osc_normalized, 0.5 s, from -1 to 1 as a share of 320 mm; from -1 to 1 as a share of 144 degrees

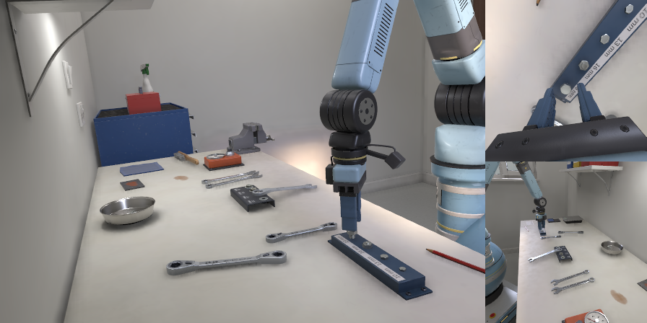R 382 445 61, 0 0 -100, -4 100 0, 39. Camera 217 1195 372, 46 -86 -22, -89 -46 -9

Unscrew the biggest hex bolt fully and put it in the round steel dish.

[0.001, 0.000, -0.041, 0.000, 0.000, 0.002, 0.41]
